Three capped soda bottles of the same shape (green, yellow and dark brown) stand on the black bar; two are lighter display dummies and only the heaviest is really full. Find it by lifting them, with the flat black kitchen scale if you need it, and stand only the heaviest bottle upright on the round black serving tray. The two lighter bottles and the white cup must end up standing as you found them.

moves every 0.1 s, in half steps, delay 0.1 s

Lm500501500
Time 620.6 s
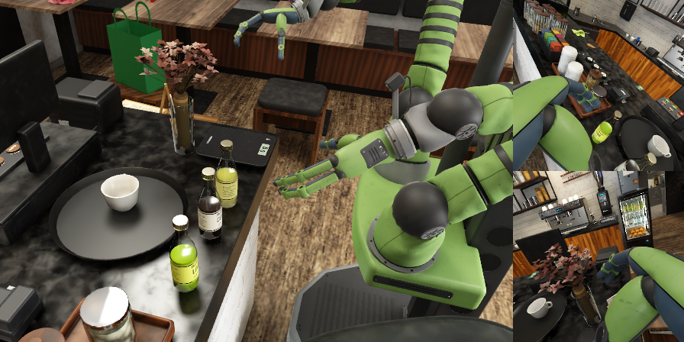C538 R507619542460564434410487542118t515472641i523610644m506610644e645571582 L526614399439560552559492580118t515527641i523390644m506390644e669587415

L489504494499502502500t500495502i500506500m500506500
R500500500 L475512487498506506500t500489502i500512500m500512500
L452524473495512513500t500489502i500512500m500512500
L430538457493520519500t500491503i500512500m500512500
L412548448489522526500t500491501i500512500m500512500
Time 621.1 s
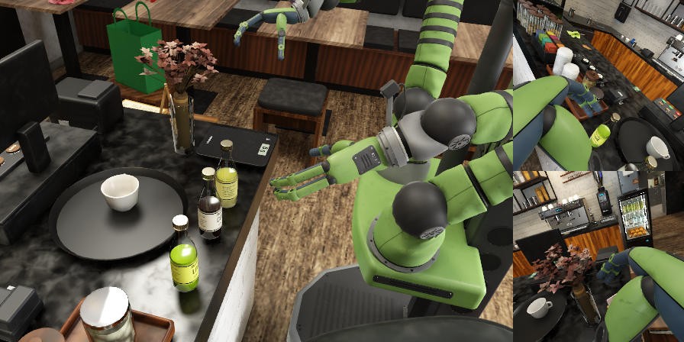C538 R507619542460564434410487542118t515472641i523610644m506610644e645571582 L521616396438557554564497577098t515516644i523403644m506403644e665585405

L398558445484520528500t500491500i500512500m500512500
L392562452480512527500t500495498i500512500m500512500
L387562461476502526500t500498498i500511500m500511500
L385560471472494524500i500505500m500505500
L386556481469486523500t500492499i500504500m500504500
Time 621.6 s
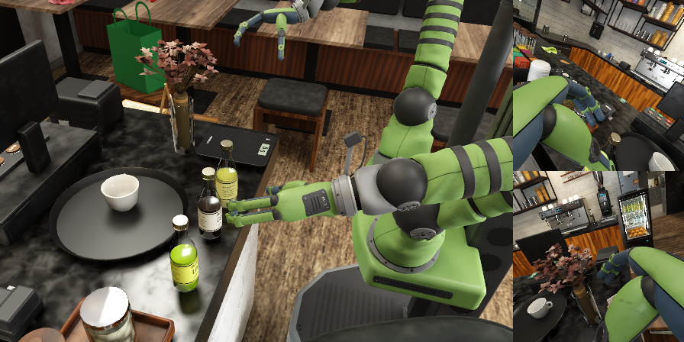C538 R507619542460564434410487542118t515472641i523610644m506610644e645571582 L501627387435553554570516570076t515511644i523420644m506420644e651582380

L393548492467482522500t500490502
L403538498466476518500i500501500m500501500
L422522505466472512500t500492502i500507499m500504499
L445508506466470501500t500499500i500501500m500501500
L466498512467470491500t500496500
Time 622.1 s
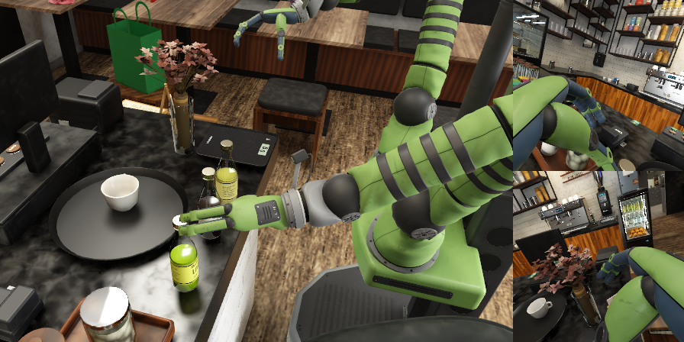C538 R507619542460564434410487542118t515472641i523610644m506610644e645571582 L479635384422555529556542572059t515498646i523426643m506424643e617565384

L484494516471472481500t500491502i500503500m500502500
L492492518476478472500t500498500i500498500m500499500
L493492519480484467500t499500500
L492492516484490467500t500503499
L488492509488496473500i500499500
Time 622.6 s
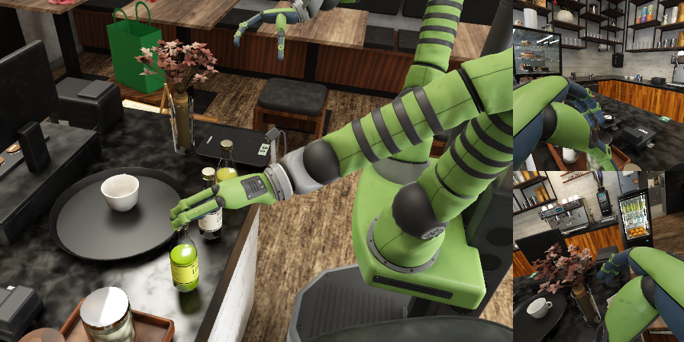C538 R507619542460564434410487542118t515472641i523610644m506610644e645571582 L477634386430571506552545572058t515496646i523423644m506423644e612560395

L490494503492498480500
L494496500
hold
hold
hold
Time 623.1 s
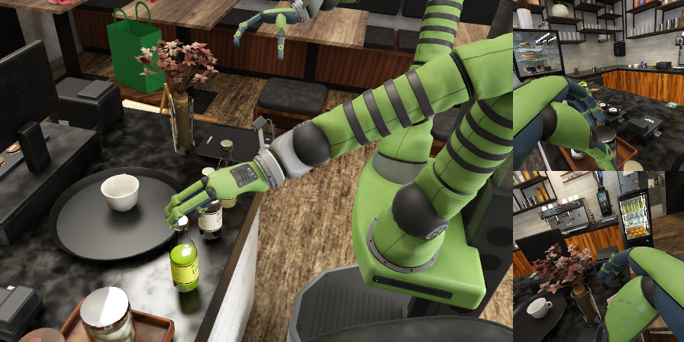C538 R507619542460564434410487542118t515472641i523610644m506610644e645571582 L476634386437577503556543571059t515496646i523423644m506423644e611559399

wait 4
L503498499
hold
hold
hold
L502512513
L502526526
L493554540
L481576542
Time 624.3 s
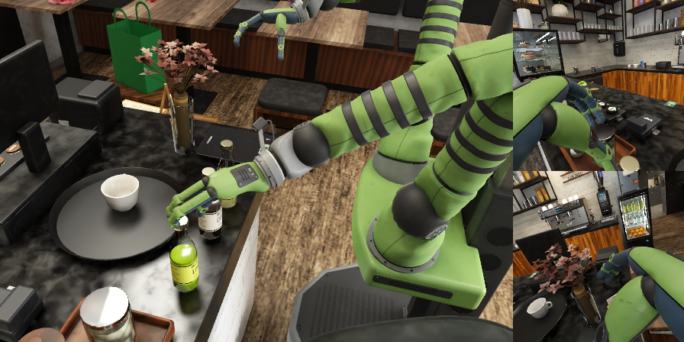C538 R507619542460564434410487542118t515472641i523610644m506610644e645571582 L476636389437577503556543571059t515496646i523423644m506423644e610559398

L475584540
L476580534
L482562528
L487544519
L494526513
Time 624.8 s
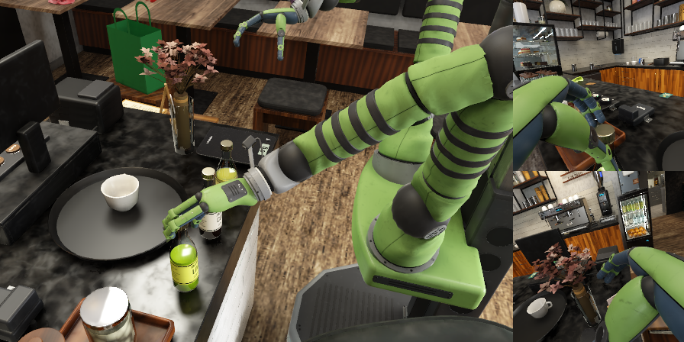C538 R507619542460564434410487542118t515472641i523610644m506610644e645571582 L472651396437577503556543571059t515496646i523423644m506423644e594560391

hold
hold
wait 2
Lt500495500i500505500m500505500
hold
Lt500495500i500505500m500505500
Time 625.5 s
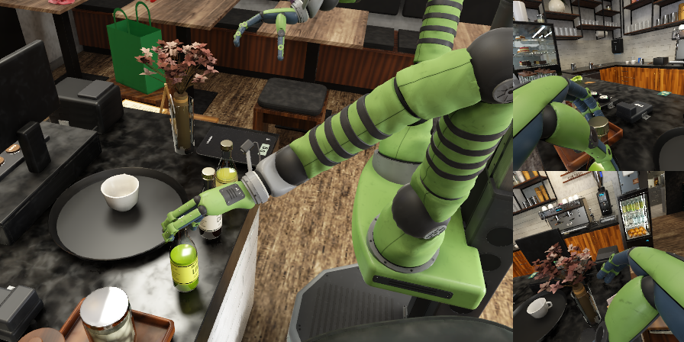C538 R507619542460564434410487542118t515472641i523610644m506610644e645571582 L471654397437577503556543571054t515493646i523425644m506425644e589560390

Lt500495500i500505500m500505500
Lt499495500i500505500m500505500
Lt499495500i500505500m500505500
Lt499495500i500505500m500505500
Lt500495500i500505500m500505500
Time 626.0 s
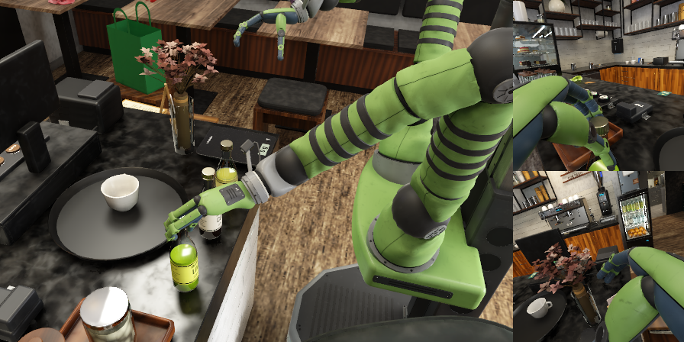C538 R507619542460564434410487542118t515472641i523610644m506610644e645571582 L471654397437577503556543571037t515484646i523433644m506433643e589560390

Lt500495500i500505500m500505500
Lt500495500i500499500m500505500
Lt500499500i500498500m500505500
Lt500496500i500504499m500501499
Lt501486500i499511497m500504498
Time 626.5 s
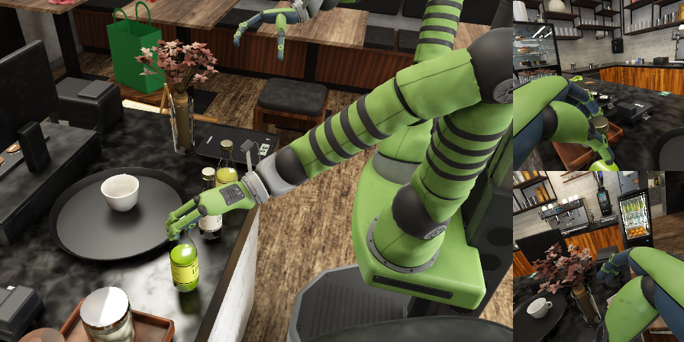C538 R507619542460564434410487542118t515472641i523610644m506610644e645571582 L471654397437577503556543571028t515479647i523434644m506438644e589560390

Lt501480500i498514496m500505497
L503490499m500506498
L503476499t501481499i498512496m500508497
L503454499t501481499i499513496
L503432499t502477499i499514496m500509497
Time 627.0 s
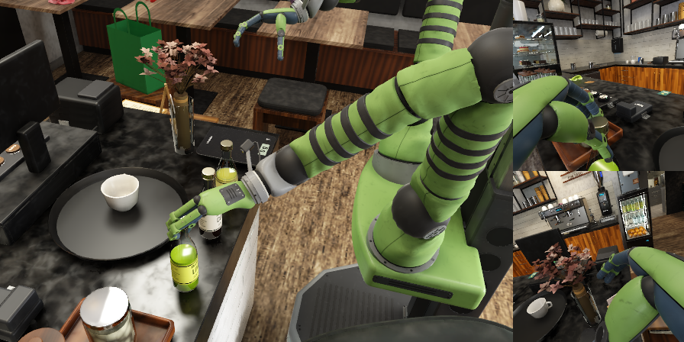C538 R507619542460564434410487542118t515472641i523610644m506610644e645571582 L471653397437578503556542571023t514476647i523438643m506438643e590560390

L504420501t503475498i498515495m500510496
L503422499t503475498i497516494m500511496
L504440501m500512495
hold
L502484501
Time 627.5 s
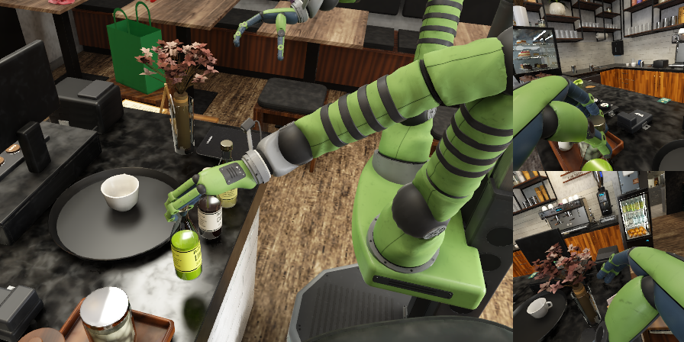C538 R507619542460564434410487542118t515472641i523610644m506610644e645571582 L471640397437577503556543571016t515470648i522441643m506438644e600559394

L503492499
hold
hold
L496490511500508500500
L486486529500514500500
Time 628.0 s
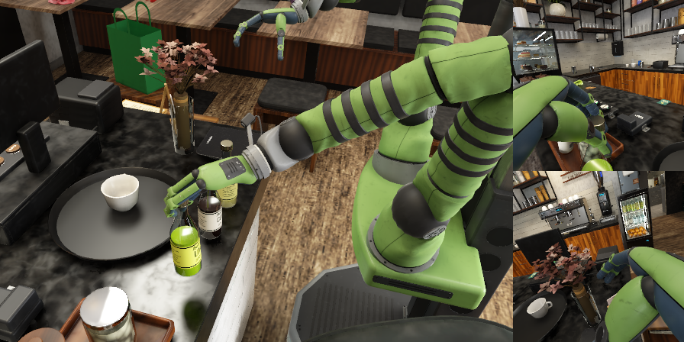C538 R507619542460564434410487542118t515472641i523610644m506610644e645571582 L471639397437577503556543571016t515470648i522441643m506438644e601559394

L473482560500526500500i499512496m499513494
L461484588500532500500
L457486612500538500500
L457488625502540501500
L463490631502542501500
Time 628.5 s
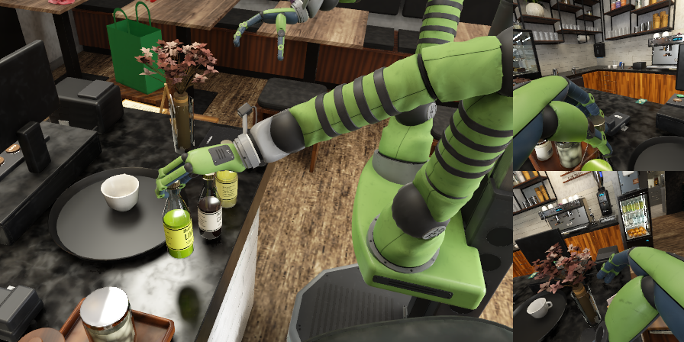C538 R507619542460564434410487542118t515472641i523610644m506610644e645571582 L465637410438578513567542561016t515470648i523441643m505438644e597559392

L470492634502542501500
R503498499 L484494636502540501500
L496496638502540501500
L511498637502538501500
L525496636502536501500
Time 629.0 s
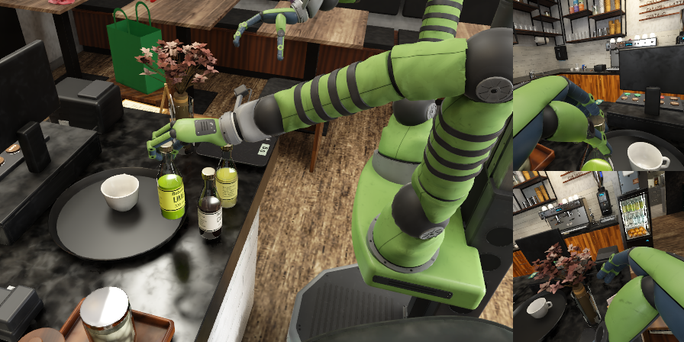C538 R506619542460564434410487542118t515472641i523610644m506610644e645571582 L459636441446577533582542538016t515470648i523441643m505438644e584561390

L538496634502534501500
L547496633502532501500
L556498630502530501500
L560498627502528501500
L565498624503526499500
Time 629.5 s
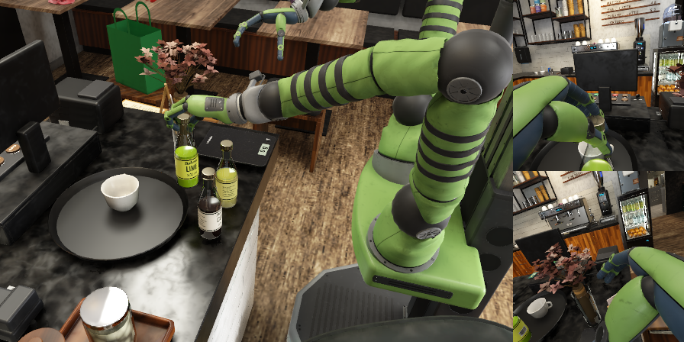C538 R507619542460564434410487542118t515472641i523610644m506610644e645571582 L467636469454577545589542519016t515470648i523441643m505438644e578562390

L569496624503524499500t501480497i499511497
L572498622502522501500
L574498623502522501500
L574502621502520501500
L575504619502520501500e434514526
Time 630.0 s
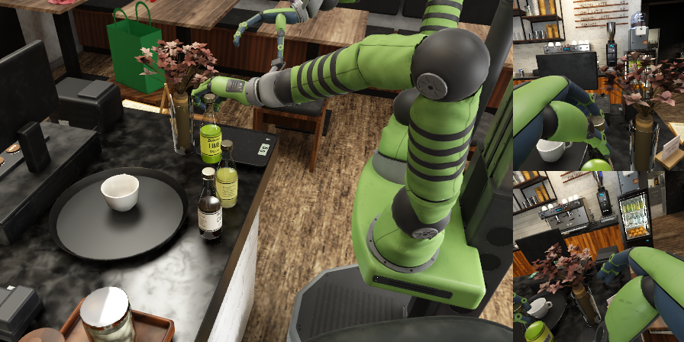C538 R507619542460564434410487542118t515472641i523610644m506610644e645571582 L481637495462576553591541505017t514471647i523441643m505438644e569563394

L574510615502520501500e426518531
L570516609502518501500e421522538
L563524598502516501500e425522546
L556532583502514501500
L542538561502510501500
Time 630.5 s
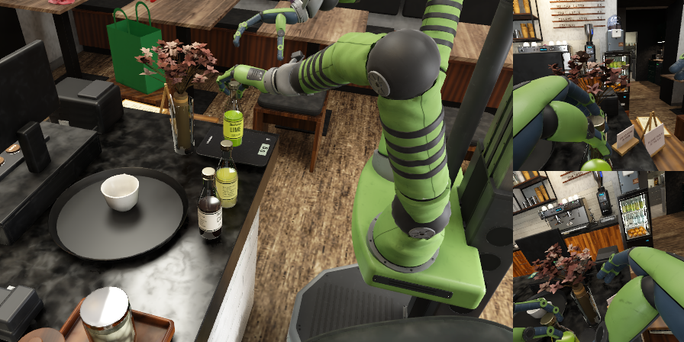C538 R507619542460564434410487542118t515472641i523610644m506610644e645571582 L495641518469576558591541495017t514471647i523441643m505438644e554567401

L530542542503508499500
L519538524
L511528510
L506516502
hold
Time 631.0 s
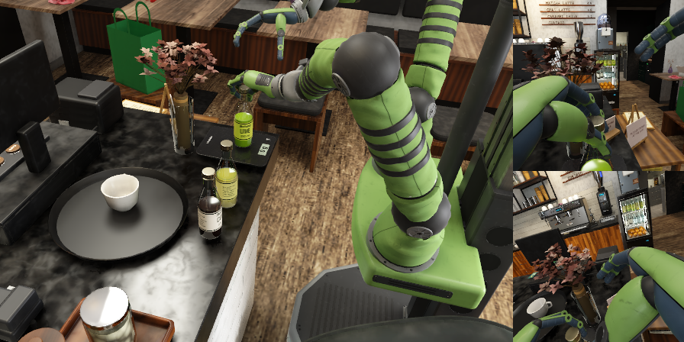C538 R507619542460564434410487542118t515472641i523610644m506610644e645571582 L499648525472575560591541491017t514471647i523441643m505438644e546570406

hold
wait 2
L503498499t501489499i499505498m500507497
L503500499t501500500i500501500m500501500
Lt500501500i500499500m500499500
Lt500501500i500499500m500499500
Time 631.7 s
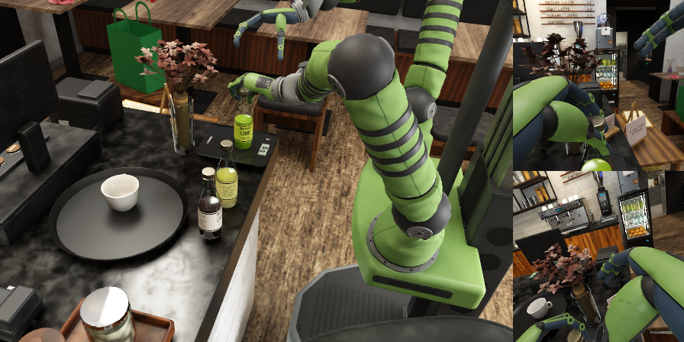C538 R507619542460564434410487542118t515472641i523610644m506610644e645571582 L500650525472575560591541491020t514473647i523440643m505437645e545571407

Lt500501500i500498500m500498499
Lt500501500i500498500m500498499
L502498494497500501500t500512500i500491500m500492499
L501496492495500502500t501521499i500484500m501486499
L498496487492500504500t501519498i500483499m501488499
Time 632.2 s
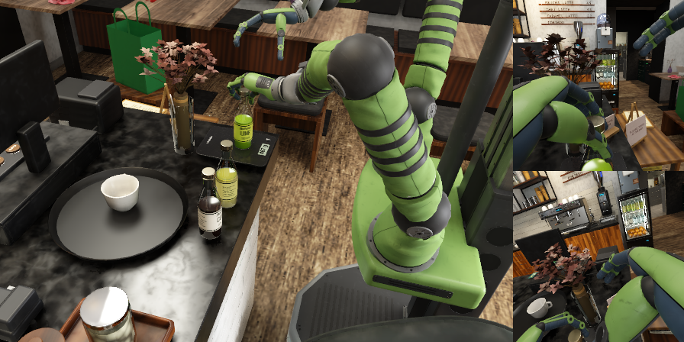C538 R507619542460564434410487542118t515472641i523610644m506610644e645571582 L500650525472575560591541491028t514477647i523436644m505433644e545571407

L498496487492500506500t501510498i500493500m501495500
L498496489492500504500i500501500m500501500
L501498492
Lm500502500
hold
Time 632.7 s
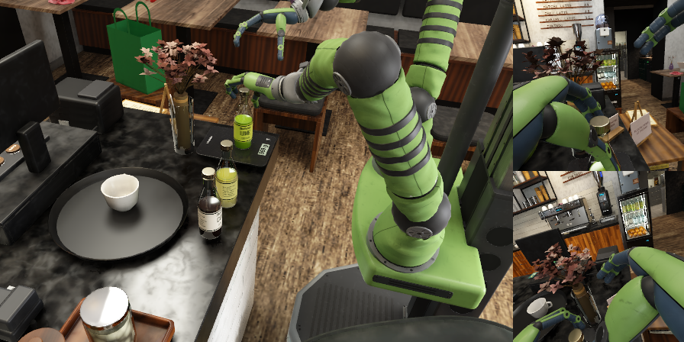C538 R507619542460564434410487542118t515472641i523610644m506610644e645571582 L499649523470577556590543489055t515494646i523424644m506423644e547570406

hold
L500498500t500497500i500502500m500503500
L499498502t500495500i500505500m500505500
Lt500495500m500505500
Lt500495500i500505500m500505500
Lt499495500i500505500m500505500
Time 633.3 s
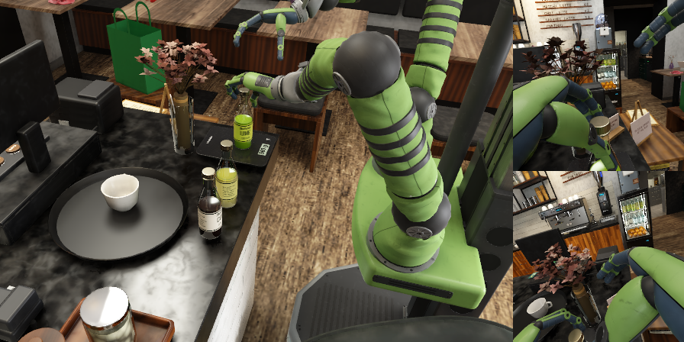C538 R507619542460564434410487542118t515472641i523610644m506610644e645571582 L499649524470578556590543489044t515488646i523429644m506429644e547570407

Lt499495500m500505500
Lt499495500i500505500m500505500
Lt500495500i500505500m500505500
Lt500495500i500505500m500505500
Lt500495500i500499500m500505500
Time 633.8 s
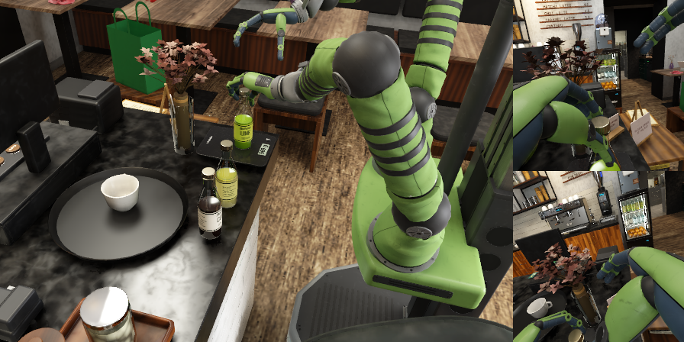C538 R507619542460564434410487542118t515472641i523610644m506610644e645571582 L499649524470578556590543489029t515480647i523435644m506437644e547570407

Lt500501500m500505500
Lt500495500i499504499m500501499
Lt501485500i498512497m500504498
L503496499t502474499i498516495m500507496
L503484499
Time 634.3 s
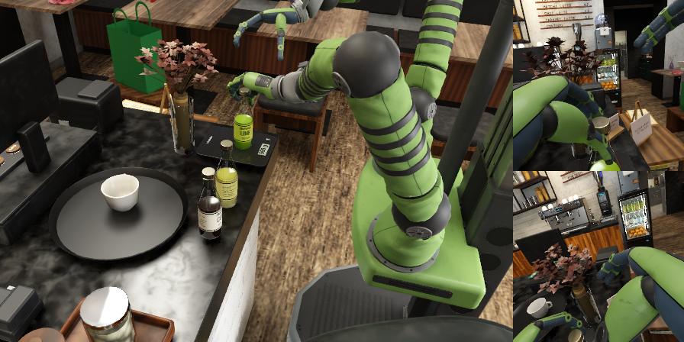C538 R507619542460564434410487542118t515472641i523610644m506610644e645571582 L499649524470578556590543489024t515477647i523437644m506439644e547570407

L503466499t501476499i499515495m500509497
L501440498t502473498i498516494m499510496
L503424497i498517494
L503420497
L503430497
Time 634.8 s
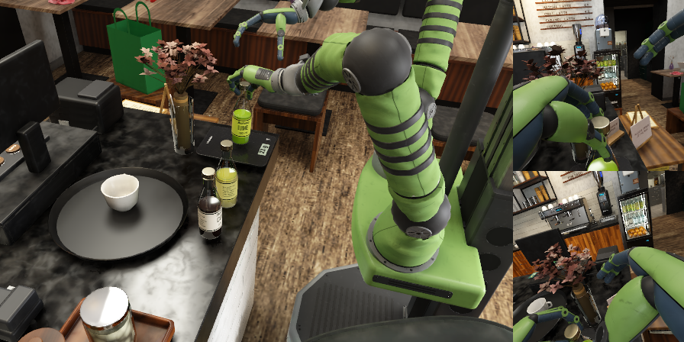C538 R507619542460564434410487542118t515472641i523610644m506610644e645571582 L499643524470578556590542489022t513475647i523438643m506439644e551567405

L503452497
hold
hold
hold
hold
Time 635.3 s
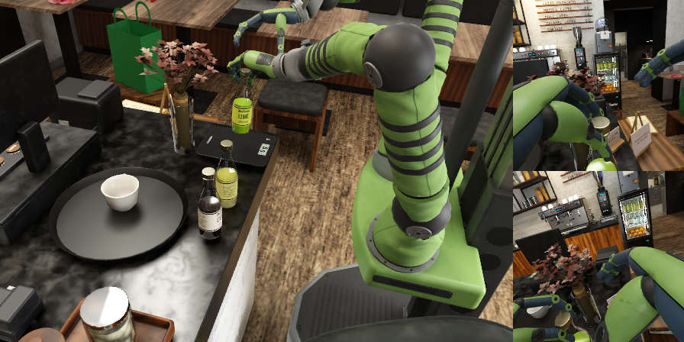C538 R507619542460564434410487542118t515472641i523610644m506610644e645571582 L499634523470578556590542489021t513474647i524438643m505439644e558565403

L493492483501494503500
L483488464501488503500
L464486434501480503500
L451488411502476501500
L438492392502472501500
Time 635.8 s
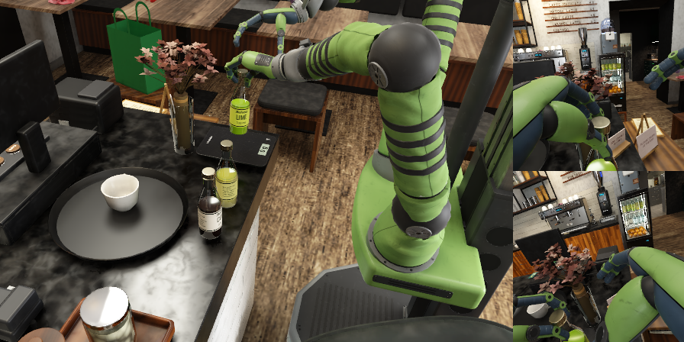C538 R507619542460564434410487542118t515472641i523610644m506610644e645571582 L496633519467577555590543494021t514474647i524438643m505439643e560564401

L433494381500472500500t504474497
L431496376499470502500
L431498374499470502500
L433498375501470503500
L433498375502470501500
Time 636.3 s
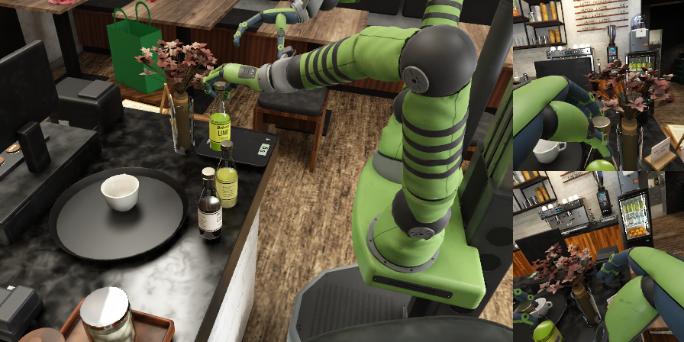C538 R507619542460564434410487542118t515472641i523610644m506610644e645571582 L482633496457577548589543512020t515473647i524438644m505439643e570562395

L435498376502470501500
L438500373500468500500
L441500371500466500500
L446500369500466500500
L453500367502466501500
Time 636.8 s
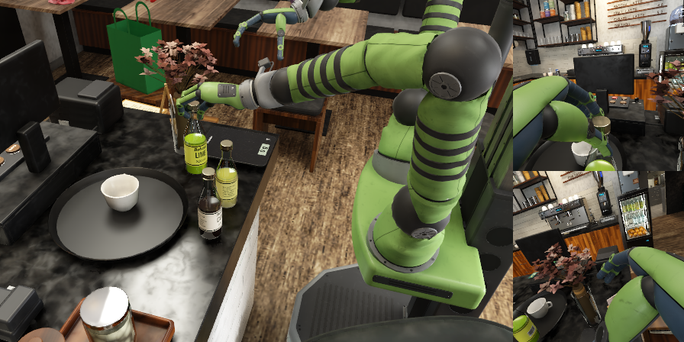C538 R507619542460564434410487542118t515472641i523610644m506610644e645571582 L467634468447576537584543533020t515473647i524438644m505439643e577562391

L460502365501464503500
L471504363501464503500
L482506363500462500500
L498508360500462500500
L513510360502462501500
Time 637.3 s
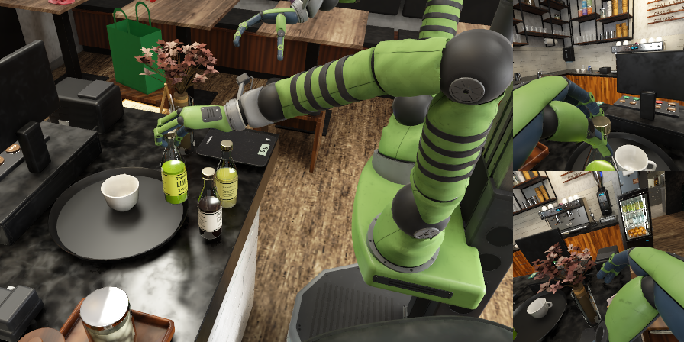C538 R506619542461564434410487542118t515472641i523610644m506610644e645571582 L459635440439575524573543553020t515473647i524438644m505439643e582561389

L527514363502464501500
L536520366502466501500e551494505
L542526373501468498500
L548534381501472498500t502475498i497517494
L546544399501476498500
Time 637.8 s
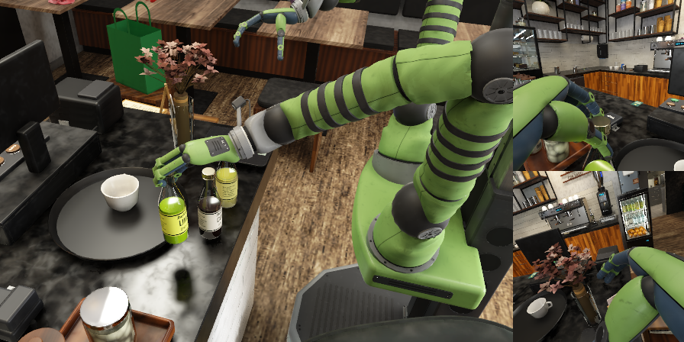C538 R507619542461564434410487542118t515472641i523610644m506610644e645571582 L464640412435575510558542570020t515473647i524438644m505439643e591560390

L540550416500480500500
L529554440500486500500
L520552460502490501500
L514544479502494501500
L508532490
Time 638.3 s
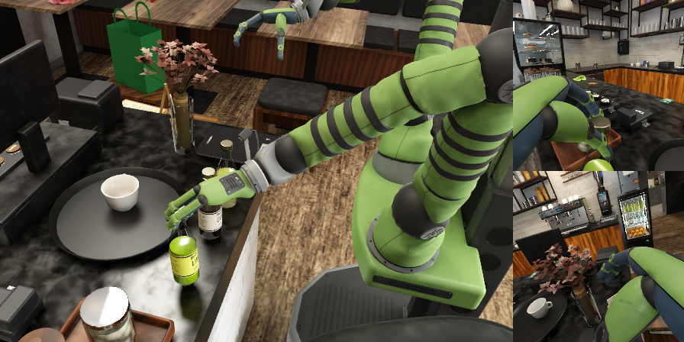C538 R507619542460564434410487542118t515472641i523610644m506610644e645571582 L470650398434575503550541576020t515474647i523438644m505439643e590561389

L506518496
hold
hold
hold
hold
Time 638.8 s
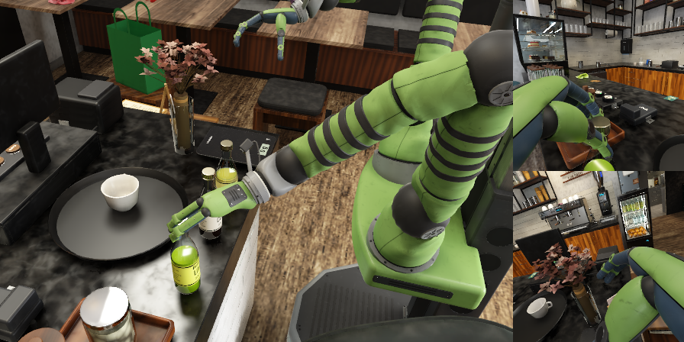C538 R507619542460564434410487542118t515472641i523610644m506610644e645571582 L471654397434575503549541577021t515474648i523438644m506439644e588561389

L502500501t501481499i498512496m501507498
Lt500494500i499504499m500503499
Lt500501500i500499500m500499500
Lt500501500i500499500
Lt500502500i500499500m500498500
Lt500502500i500499500m500498500
Lt500508500i500495500m500494500
Lt500516499i500489499m500489500
Lt500519498i500486499m500486500
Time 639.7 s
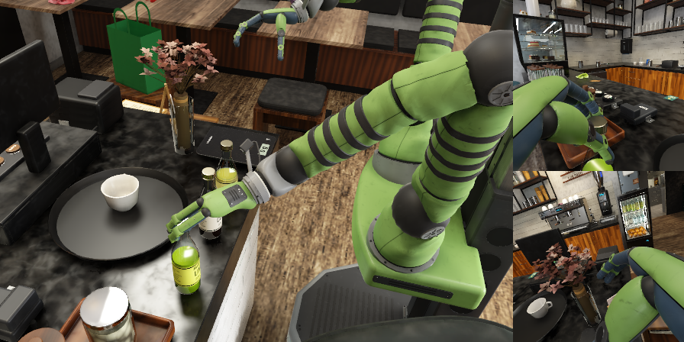C538 R507619542460564434410487542118t515472641i523610644m506610644e645571582 L471654397434575503549541577038t515483648i523430644m505431644e587561388

Lt500513498i500492500m500491500
hold
Li500501500m501500500
L503496499
L507484492
L515464486
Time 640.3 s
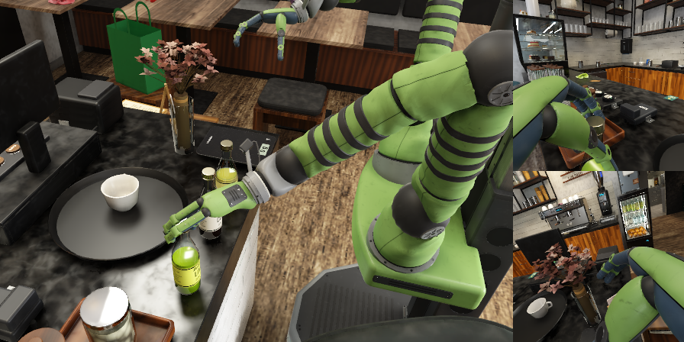C538 R507619542460564434410487542118t515472641i523610644m506610644e645571582 L471654397434575503549541577058t515496646i523423644m506422644e588561389

L531436485
L542416496498500499500
L548420532498502499500
L549438572496504499500
L543462606497504497500
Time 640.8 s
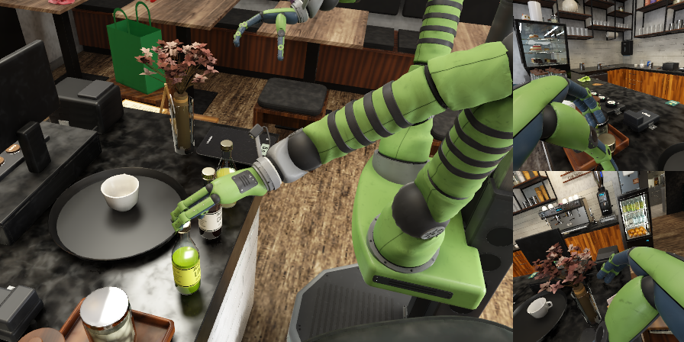C538 R507619542460564434410487542118t515472641i523610644m506610644e645571582 L477641398434575502550541576058t515496646i523423644m506422644e606560393

L540478622495504496500
L538482623495504496500
L536478614493506495500
L529482593
L520488570495504496500
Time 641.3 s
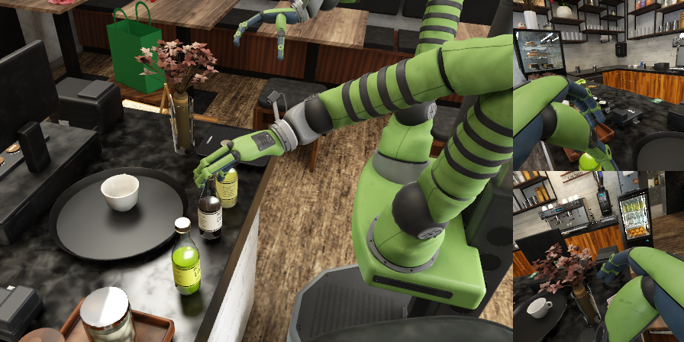C538 R507619542460564434410487542118t515472641i523610644m506610644e645571582 L485636421436577501553543573058t515496646i523423644m506422644e606560393

L510496544
hold
hold
hold
hold
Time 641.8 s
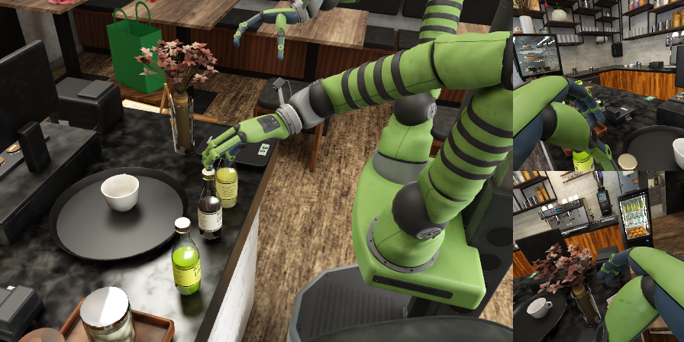C538 R507619542460564434410487542118t515472641i523610644m506610644e645571582 L487635428437577501554544572058t515496646i523423644m506422644e603560393

L497516503
L492534510
L485558520
L477570528
L477574530
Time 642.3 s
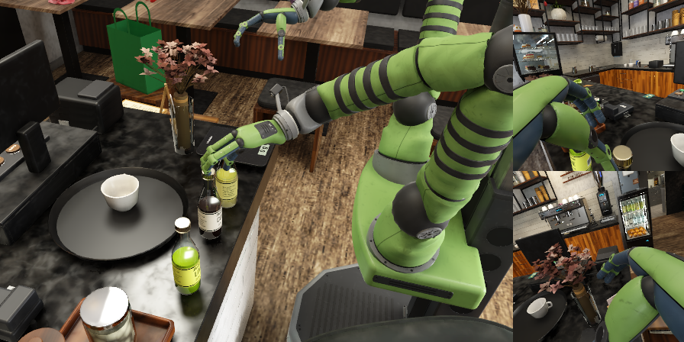C538 R507619542460564434410487542118t515472641i523610644m506610644e645571582 L485642431437578501554544572058t515496646i523423644m506422644e591560392

L479568529
L484554522
L490538516
L495522509
hold
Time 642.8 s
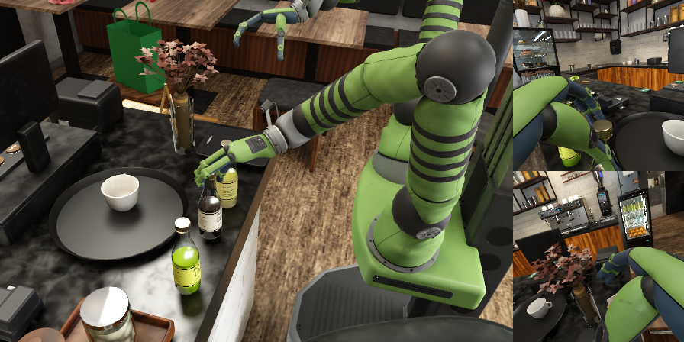C538 R507619542460564434410487542118t515472641i523610644m506610644e645571582 L481653435437578501554543572058t515496646i523423644m506422644e572563391

hold
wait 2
Lt500495500i500505500m500505500
hold
Lt500495501i500505500m500505500
Lt500495500i500505500m500505500
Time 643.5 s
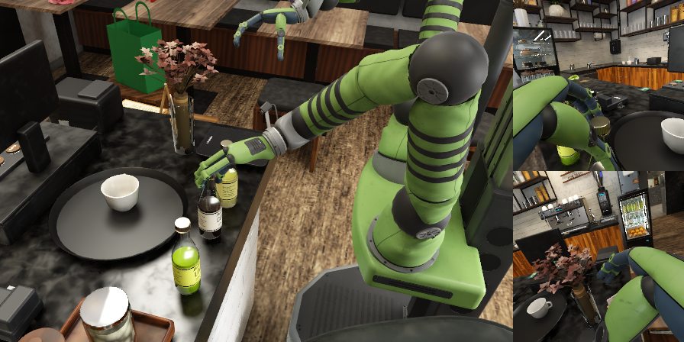C538 R507619542460564434410487542118t515472641i523610644m506610644e645571582 L481654435437578501554543572050t515491646i523426644m506426644e571563391

Lt500495500i500505500m500505500
Li500505500m500505500
Lt500495500i500505500m500505500
Lt500495500i500505500m500505500
Lt500495500i500499500m500505500
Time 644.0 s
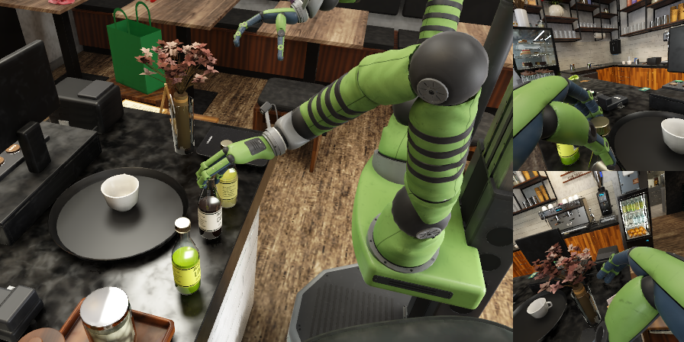C538 R507619542460564434410487542118t515472641i523610644m506610644e645571582 L481654435437578501554543572034t515483647i523434644m506434644e571563391

Lt500495500i500498500m500505500
Lt500495500i500498500m500505500
Lt500495500m500501500
Lt500495500i500504499m500502499
Lt501485500i499510497m500505497
Lt501475499i498516495m499509496
Lt501480500i499511497m499508497
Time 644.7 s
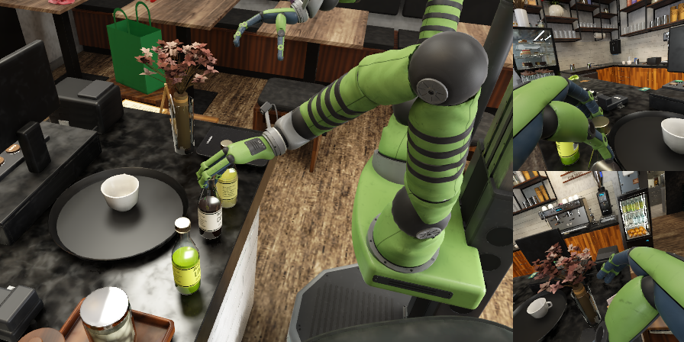C538 R507619542460564434410487542118t515472641i523610644m506610644e645571582 L481654435437578501554543572024t515476647i523435643m506439644e571563391

L503490499t501483499i499509497
L503476499t501481499i499511497m500508497
L501454498t501478499i498513496m500509497
L502432501t502474498i498514495m500510496
L504420499
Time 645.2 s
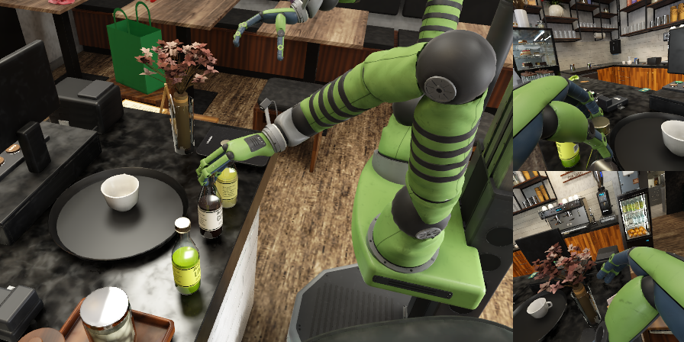C538 R506619542461564434410487542118t515472641i523610644m506610644e645571582 L481649435437578501554543572022t514474647i523436643m506439644e577562391

L504424499
L504440499
hold
hold
hold
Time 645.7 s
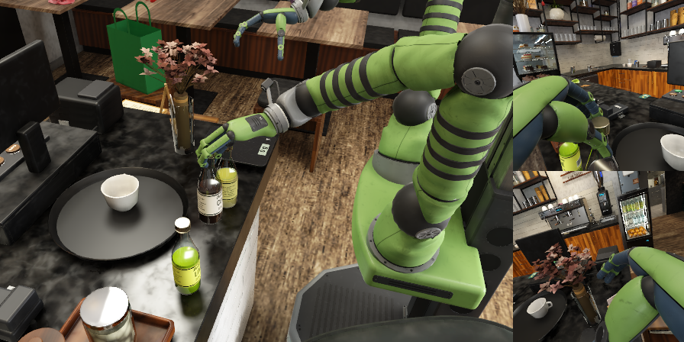C538 R507619542460564434410487542118t515472641i523610644m506610644e645571582 L481639435437578501554543572022t514474647i523436643m506439644e587560392

hold
L493490508500508500500
L485486520500516500500
L467482541500528500500
L453486562502538501500
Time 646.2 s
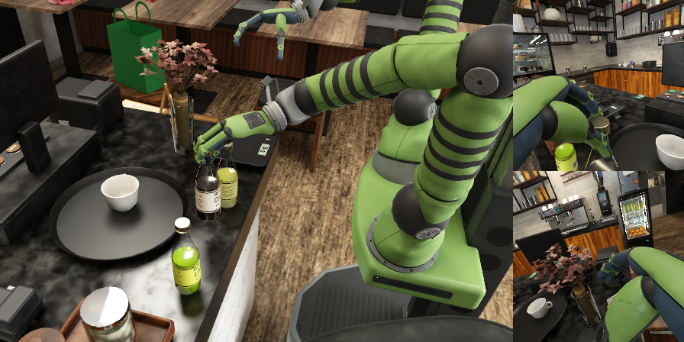C538 R507619542460564434410487542118t515472641i523610644m506610644e645571582 L479637439437578505559543568022t514474647i523436643m506439644e587560392

L444490582502546501500
L444492593502550501500
L454494602502552501500
L469496608502552501500
L490498615502552501500
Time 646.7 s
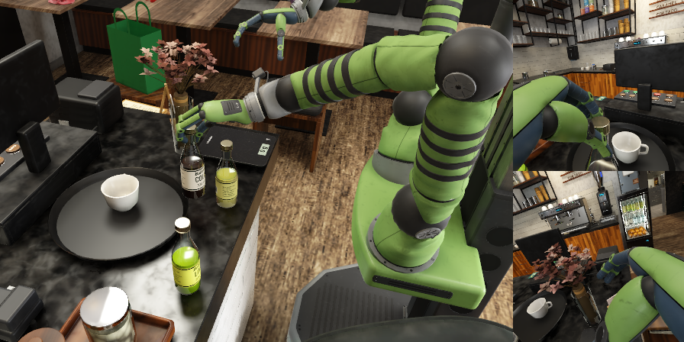C538 R506619542460564434410487542118t515472641i523610644m506610644e645571582 L468637458443578526579542545021t514473647i523436643m506439644e578562391

L510498622502552501500
L532498628502548501500
L550498630502546501500e458510504
L563496630502542501500e458510506
L570496626502538501500e454512509
